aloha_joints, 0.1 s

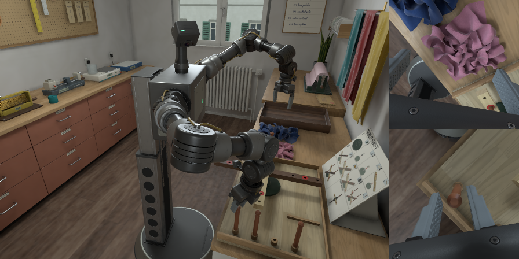R joints 116 66 -126 121 -74 20 1, 358 -402 146, -23 19 -96, 63 78 0, 34. L joints 126 36 -129 94 -72 27 0, 551 349 272, 0 0 -100, 61 -79 0, 110. Torso joints 738. Base. Camera 353 -1089 789, -19 87 -45, 98 22 0
[2.207, 0.634, -2.255, 1.642, -1.259, 0.476, -0.005, 1.00, 2.016, 1.145, -2.197, 2.107, -1.289, 0.344, 0.026, 0.30, 0.738, 0.000, 0.000, 0.000]

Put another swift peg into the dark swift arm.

[2.207, 0.634, -2.255, 1.642, -1.259, 0.476, -0.005, 1.00, 1.993, 1.144, -2.200, 2.101, -1.272, 0.325, 0.022, 0.30, 0.738, 0.000, 0.000, 0.000]
